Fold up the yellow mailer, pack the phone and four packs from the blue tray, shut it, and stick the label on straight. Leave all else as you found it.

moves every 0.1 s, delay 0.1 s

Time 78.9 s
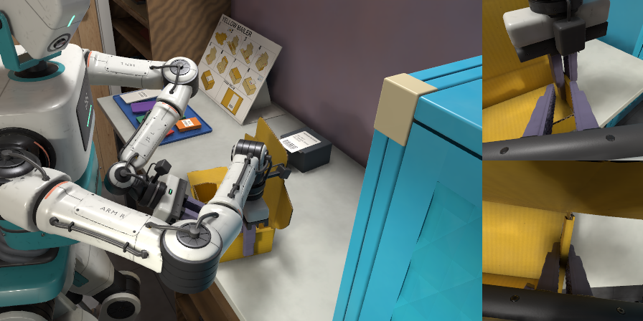C535 R506694433501600501531500405010e484623361 L497678435588548496497497400025e465616501

L500524501
hold
hold
hold
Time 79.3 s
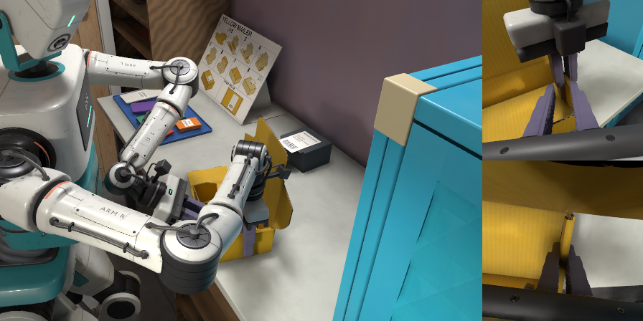C535 R506694433501600501531501405010e484624361 L497678435588548496497497400025e465616501

hold
hold
hold
hold
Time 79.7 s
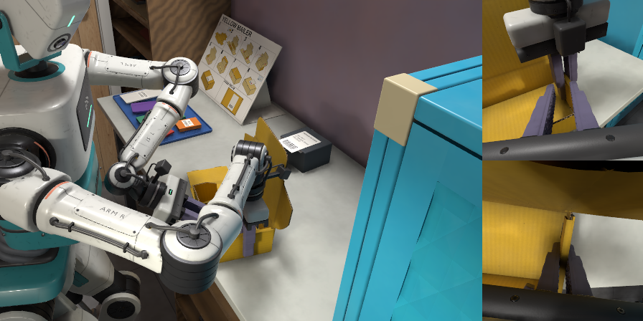C535 R506694433501600501531501405010e484624361 L497678435588548496497497400025e465616501

hold
R500507500499500501490 L500520502
L500501505504501509500e500489506
Re500500501 L498482511504500510500e501477517
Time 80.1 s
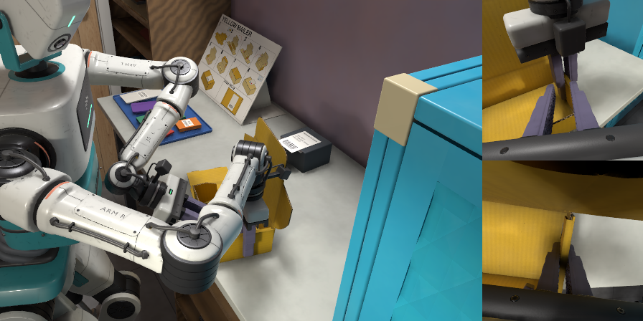C535 R506694433500600500531500405009e484623362 L497677435586551496496498400026e466614502

Re500500500 L494478528502499513500e498476537
R501506499 L491487546500498517500e493480557
L489496554499497519500e486485565
R500506500 L488501555499497519500e480488565
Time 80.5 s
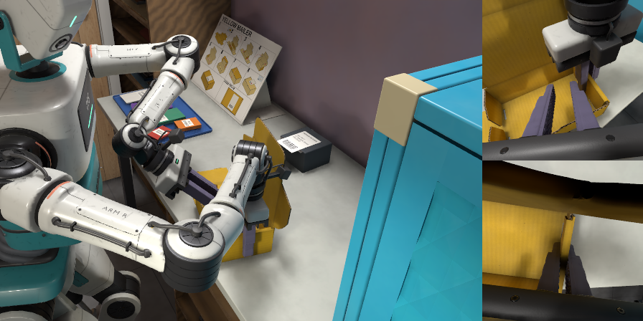C535 R506694433500600500531500405009e484623361 L494671450575566498498499400026e465607517

R498506502500502500500 L487503555499497519500e473489564
R495506505500504500500 L486503555499497519500
R493506508500506500500 L486503555499497519500
R494506508500506500500 L488502555499497519500
